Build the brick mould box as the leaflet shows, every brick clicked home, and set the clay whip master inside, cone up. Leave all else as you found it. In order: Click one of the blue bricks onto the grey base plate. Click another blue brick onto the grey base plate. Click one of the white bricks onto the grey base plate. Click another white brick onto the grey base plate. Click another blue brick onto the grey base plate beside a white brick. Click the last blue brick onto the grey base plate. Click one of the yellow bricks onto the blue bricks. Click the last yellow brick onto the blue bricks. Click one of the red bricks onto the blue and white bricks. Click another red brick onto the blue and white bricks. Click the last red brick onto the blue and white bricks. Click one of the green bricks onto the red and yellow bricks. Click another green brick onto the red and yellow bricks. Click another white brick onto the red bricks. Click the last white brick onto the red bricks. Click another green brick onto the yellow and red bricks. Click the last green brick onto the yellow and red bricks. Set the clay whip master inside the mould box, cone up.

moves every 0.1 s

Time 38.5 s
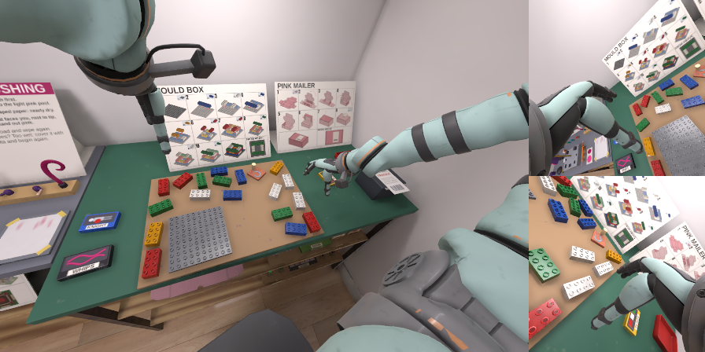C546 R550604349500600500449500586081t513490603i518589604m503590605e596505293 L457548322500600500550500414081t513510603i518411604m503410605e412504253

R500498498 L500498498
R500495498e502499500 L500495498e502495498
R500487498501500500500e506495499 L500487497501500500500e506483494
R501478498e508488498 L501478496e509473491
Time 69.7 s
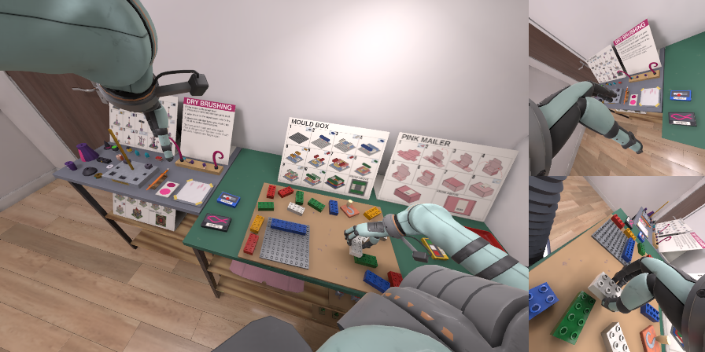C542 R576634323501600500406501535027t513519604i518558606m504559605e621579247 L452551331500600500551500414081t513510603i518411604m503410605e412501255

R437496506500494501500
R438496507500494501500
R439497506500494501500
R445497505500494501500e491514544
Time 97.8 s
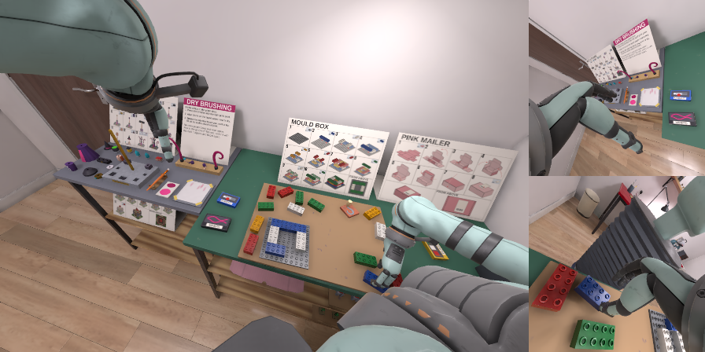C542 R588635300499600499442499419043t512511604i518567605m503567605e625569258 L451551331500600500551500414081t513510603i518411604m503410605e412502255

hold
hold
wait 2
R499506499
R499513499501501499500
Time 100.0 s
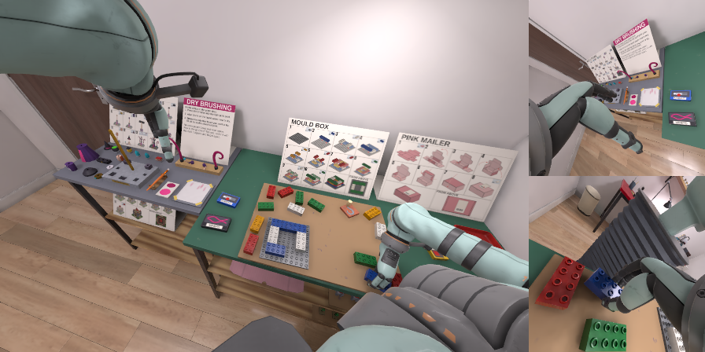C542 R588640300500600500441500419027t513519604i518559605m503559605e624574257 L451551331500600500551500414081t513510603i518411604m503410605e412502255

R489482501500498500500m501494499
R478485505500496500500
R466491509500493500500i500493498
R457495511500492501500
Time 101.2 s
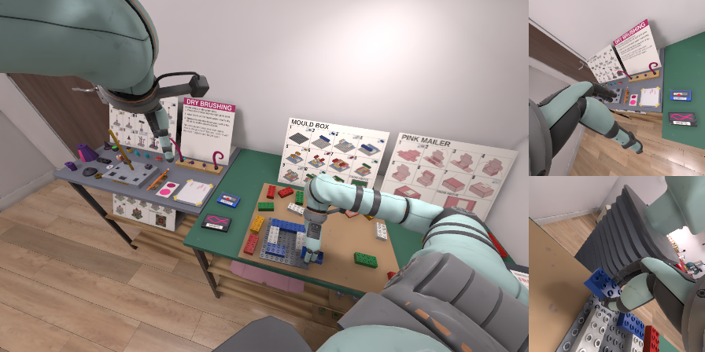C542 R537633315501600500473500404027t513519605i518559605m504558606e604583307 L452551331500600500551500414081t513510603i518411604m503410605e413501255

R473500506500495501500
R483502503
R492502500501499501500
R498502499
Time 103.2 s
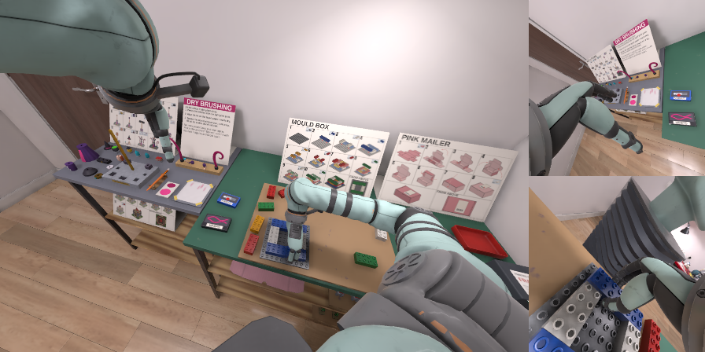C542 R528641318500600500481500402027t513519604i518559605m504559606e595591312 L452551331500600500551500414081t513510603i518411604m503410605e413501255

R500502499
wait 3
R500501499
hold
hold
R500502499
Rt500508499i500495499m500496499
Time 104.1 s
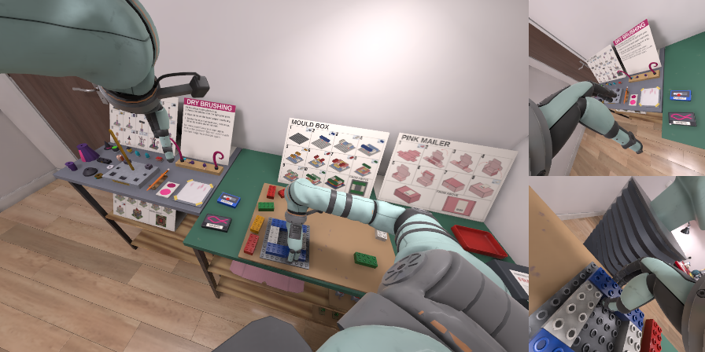C542 R528642318500600500481500402027t513519604i518559605m504558606e595592312 L452551331500600500551500414081t513510603i518411604m503410605e413501255

R500501499t500503500i500498500m500499500
R500500499t500499500i500501500m500501500
R500499499t500499500i500502500m500502500
R500496499t500498500i500502500m500502500
R500489499t500498500i500502500m500502500
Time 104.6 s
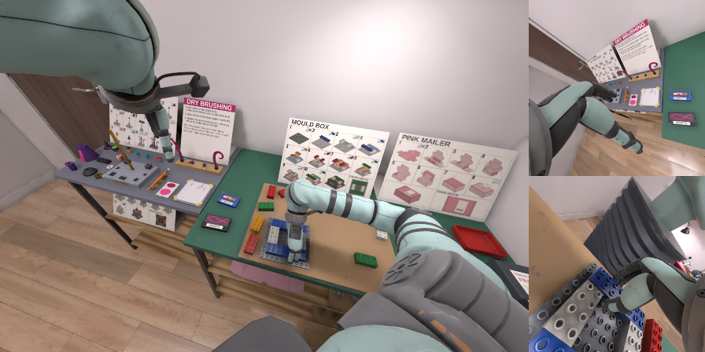C542 R528642318500600500481500402031t513517605i518561605m504561606e595592312 L452551331500600500551500414081t513510603i518411604m503410605e413501255

R500483496t500495500i500505500m500506500
R502487485t500496500e506496497
R505494475e509502490
R504498481
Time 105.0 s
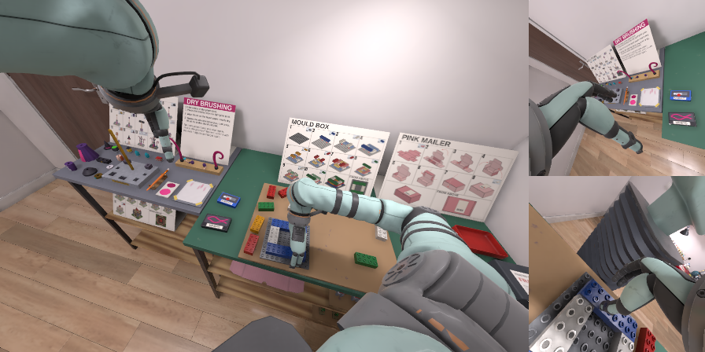C542 R530637313500600500481500402040t513513605i518565605m504566606e598589310 L452551330500600500551500414081t513510603i518411604m503410605e413501255

R501500493
R500503498
R500505499
R500506499
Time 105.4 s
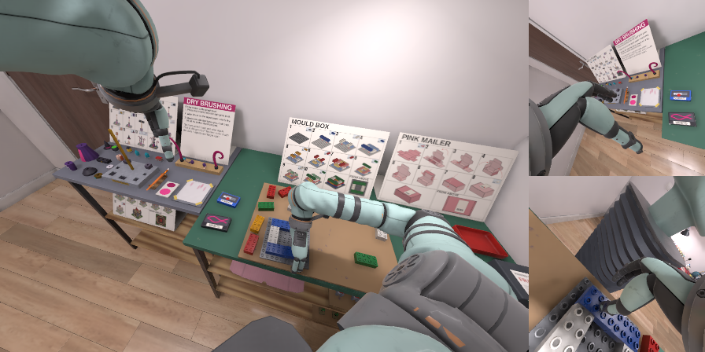C542 R530638311500600500481500402041t513513605i518566605m504566606e599590309 L452551331500600500551500414081t513510603i518411604m503410605e413501255

R500509499
R500514499
R500516499
R501516500
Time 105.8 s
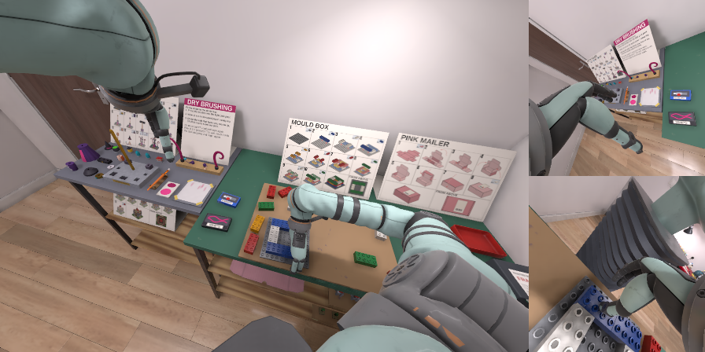C542 R530640312500600503481503402043t514511604i518566605m504566606e598592310 L452551331500600500551500414081t513510603i518411604m503410605e413502256

R501500502500500500500
R501500502t498503501
R500501501498500501500
hold
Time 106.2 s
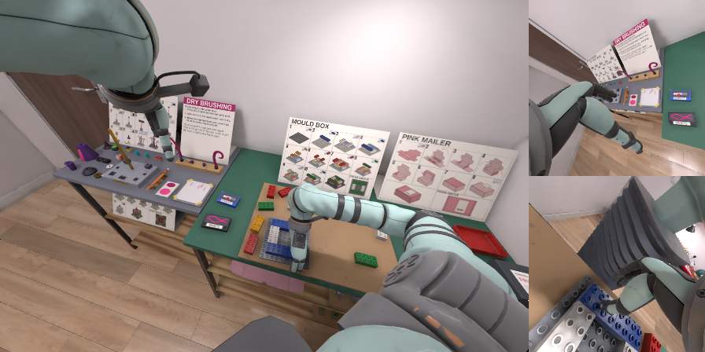C542 R530639311501600504480504402039t513514604i518566605m504566606e598590309 L452551331500600500551500414081t513510603i518411604m503410605e413501255

hold
R499500498497499501500
R500499498495499501500
R500495499
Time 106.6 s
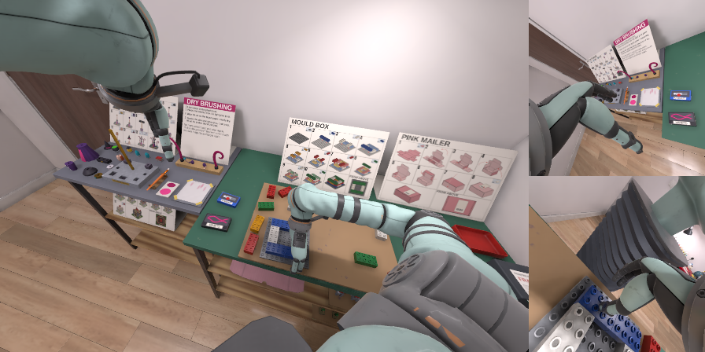C542 R530639311500600501481501402042t513511605i518566605m504566606e598590309 L452551331500600500551500414081t513510603i518411604m503410605e413501255

R499490500498501500500t498501500i500501500m500501499
R495488503499507500500t500499500
R492490507500513500500t501499500
R488494512500520500500
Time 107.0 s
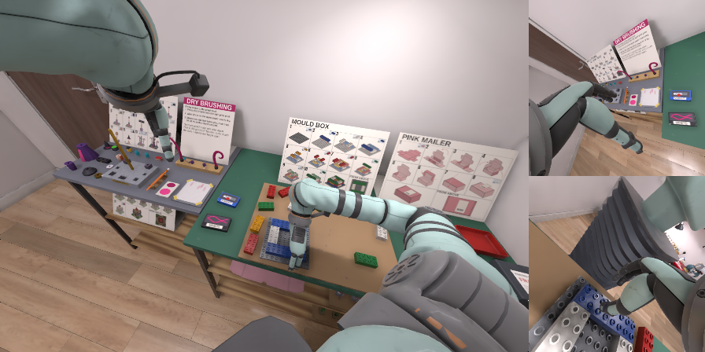C542 R528635313500600499471499404042t512512605i518566605m504567605e599588310 L452551330500600500551500414081t513510603i518411604m503410605e413501255

R485497516500526500500e499508495
R483498519500530500500e498511493
R482498520500531501500
R481499520500531501500
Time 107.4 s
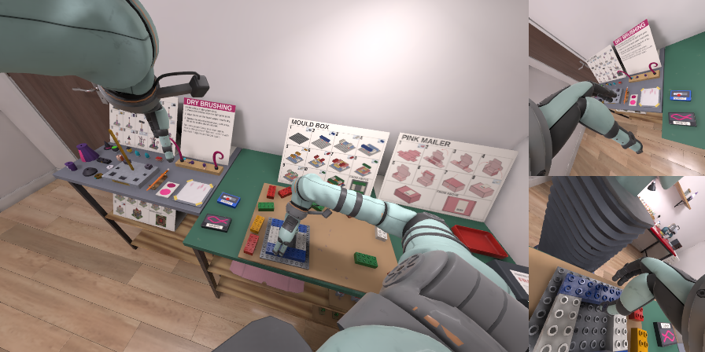C542 R521635321500600499434499425043t513511605i518567605m504567605e598592308 L452551331500600500551500414081t513510603i518411604m503410605e413501255

R481499519501531500500
R481498520501532500500
R481498520501532500500e495512495
R482498520501532500500e493513496
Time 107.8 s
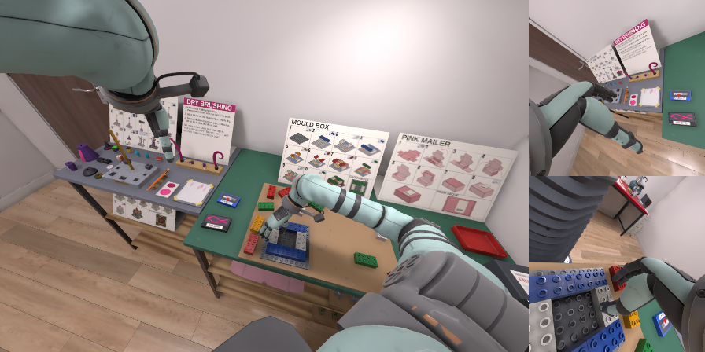C542 R513635331500600499407499464043t513511605i518567605m504567605e596596307 L452551331500600500551500414081t513510603i518411604m503410605e413501255

R481498519501531501500e492512498
R481498519501531501500e489512499
R482498519501531500500e487513500
R483498517501528500500
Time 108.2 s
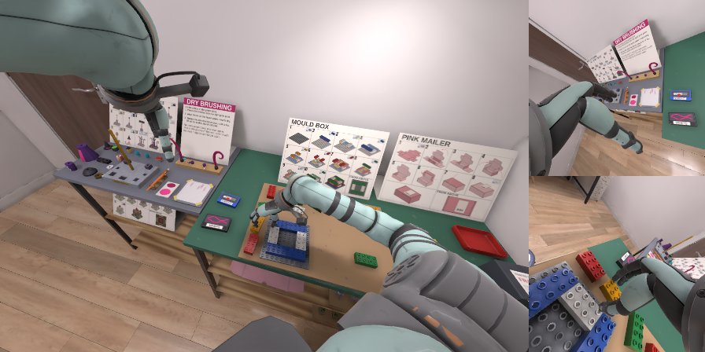C542 R505635340499600499401499511043t513511605i518567605m504567605e592601306 L452551331500600500551500414081t513510603i518411604m503410605e413501255

R485498514501523500500
R490498509501516500500
R494498505501510500500
R497498502501505500500
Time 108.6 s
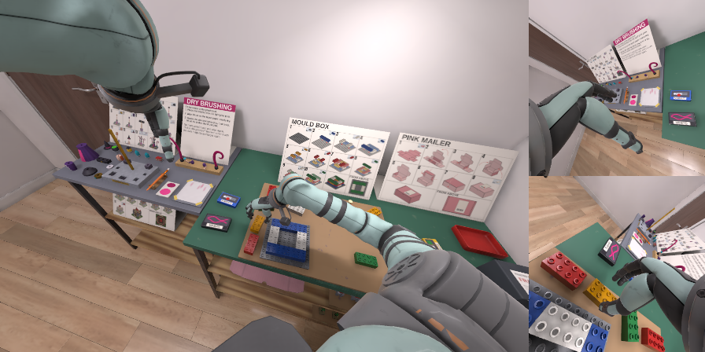C542 R501635345499600500407499537043t513511605i518567605m504567605e588604307 L452551331500600500551500414081t513510603i518411604m503410605e413501255

hold
hold
hold
hold
R499505500
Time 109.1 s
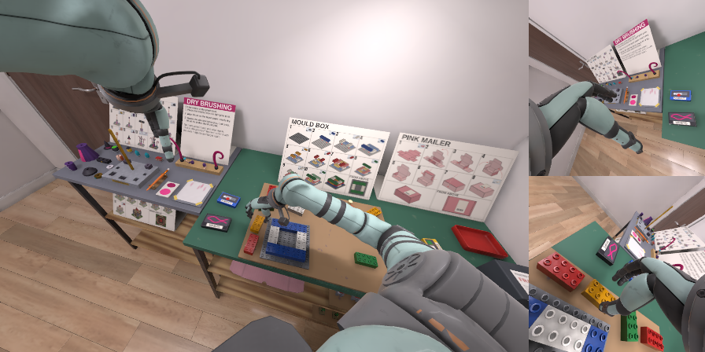C542 R500635346499600500407499538043t513511605i518567605m504567605e587604307 L452551331500600500551500414081t513510603i518411604m503410605e413501255

R499512500500501499500
R500514500
R500513499
R499509498
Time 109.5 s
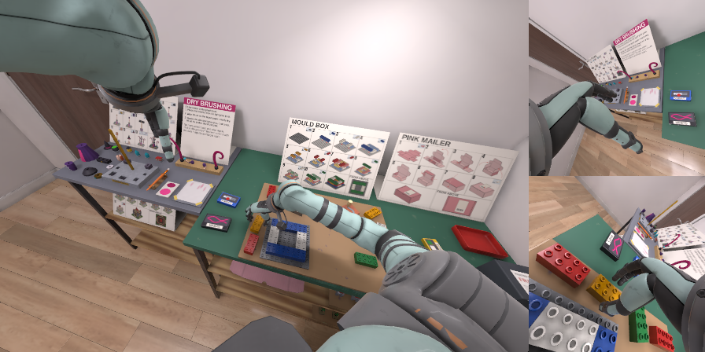C542 R500642346500600500408500539043t513511605i518567605m504567605e586607305 L452551331500600500551500414081t513510603i518411604m503410605e413501255

R500506499t500503500i500497500m500498500
R500503499t500505500i500495500m500496500
R500501499t500505500m500496500
Rt500505500i500495500m500496501
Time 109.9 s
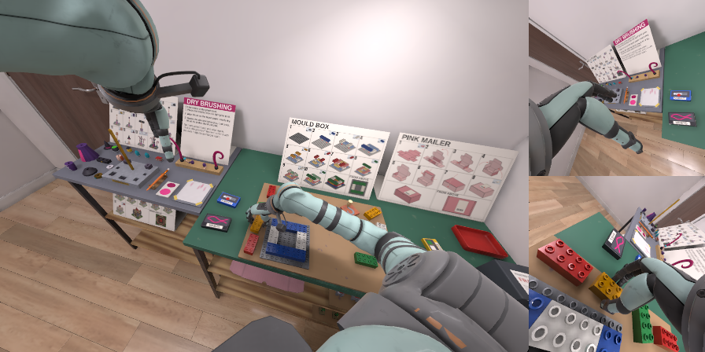C542 R500644346500600500408500539035t513516605i518562605m504564605e586608304 L452551331500600500551500414081t513510603i518411604m503410605e413501255

Rt500505500i500495500m500496501
Rt500505500i500495500m500495500
Rt500502500i500499500m500494500
Rt500499500m500494500
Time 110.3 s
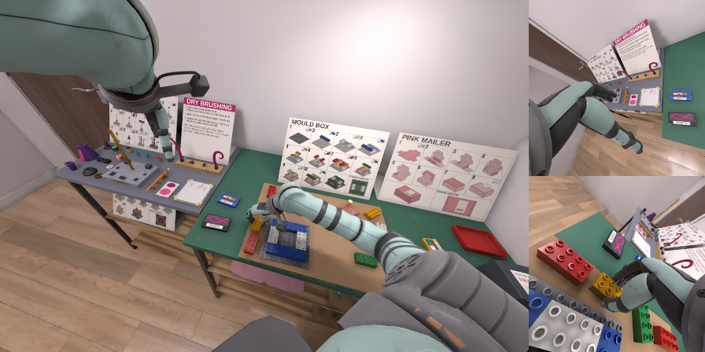C542 R500644346500600500408500539029t513518605i518560606m504559606e586608304 L452551331500600500551500414081t513510603i518411604m503410605e413501255

Rt500504499i499496499m500499499
R500494498t500510498i499494499m500499499
R500489498t501515497i499492498m500499498e499499502
R499482499t501513497m500497499
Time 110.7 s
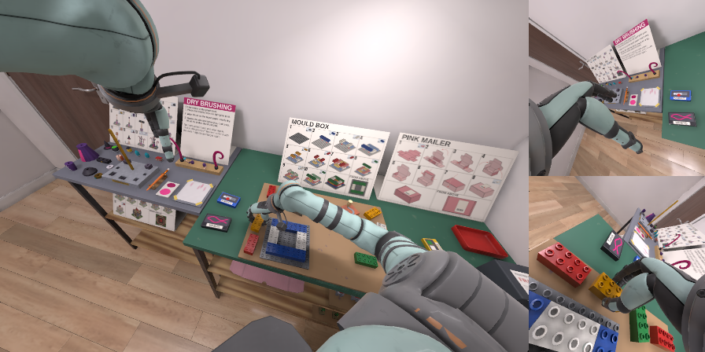C542 R500641346500600500408500539027t513519605i517559605m504560605e586607305 L452551331500600500551500414081t513510603i518411604m503410605e413501255

R500476499500501500500i500492498m500496499
R504478499500506500500
R509484498500512500500
R513491497500519500500
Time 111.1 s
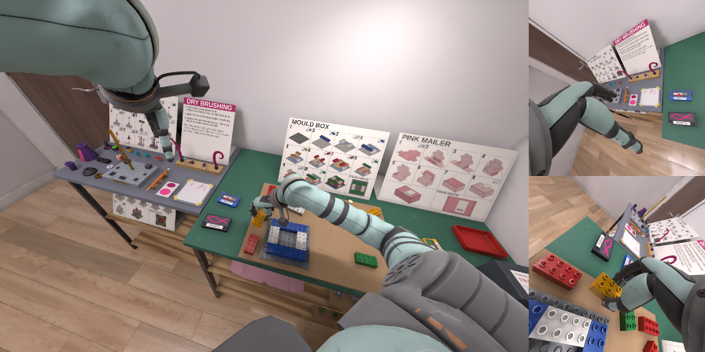C542 R503633346500600500414500550027t513519604i518559605m504559605e589604306 L452551331500600500551500414081t513510603i518411604m503410605e413501255

R516496497500524500500
R519498497500527500500e505510483
R520498496500528500500e502512482
R520498497500528499500e500512483
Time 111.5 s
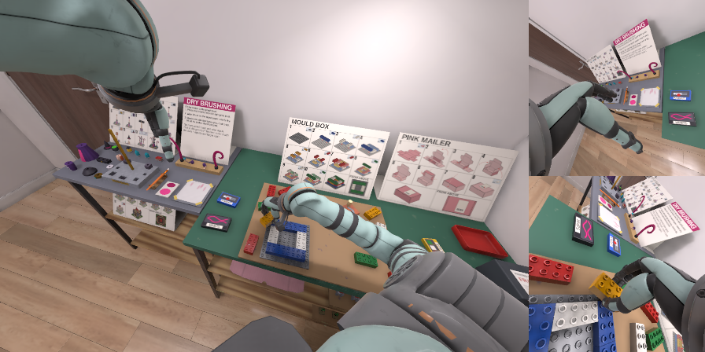C542 R511632345499600500441500581027t513519604i518559605m504559605e591608299 L452551331500600500551500414081t513510603i518411604m503410605e413501255

R520498497500529499500e497512485
R520498497500529500500
R520499497500529499500
R519499496500529499500
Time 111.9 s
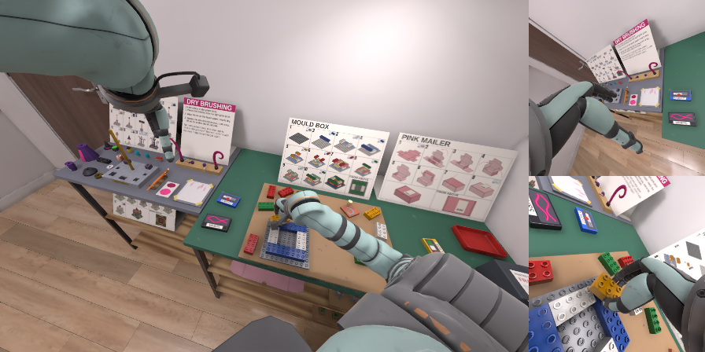C542 R520632344499600500482500598027t513519604i518559605m504559605e589613293 L452551331500600500551500414081t513510603i518411604m503410605e413501255

R519498496500528499500
R517498497500525499500
R514499497500521499500
R510498498500515499500
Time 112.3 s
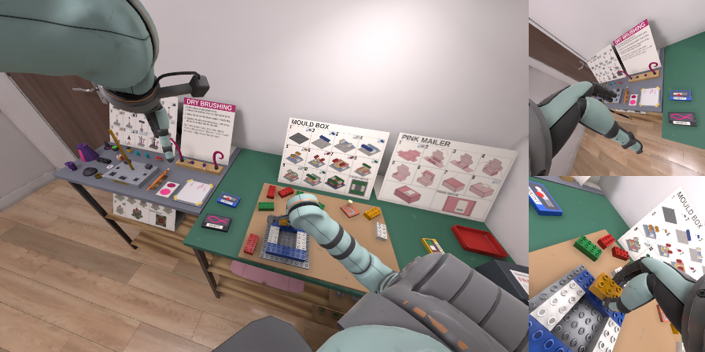C542 R528632343499600500517500599027t513519604i518559605m504559605e582621286 L452551331500600500551500414081t513510603i518411604m503410605e413501255

R506499498500509499500
R503501498500504499500
R501502499
R499502499
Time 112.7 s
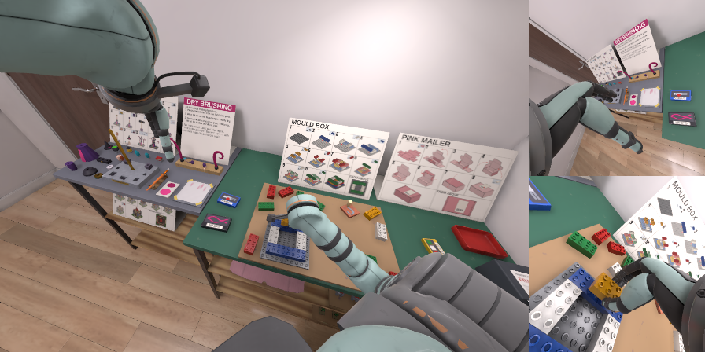C542 R529633343500600500522500597027t513519604i518559605m504559605e580622284 L452551331500600500551500414081t513510603i518411604m503410605e413501255

hold
hold
R500499499
hold
hold
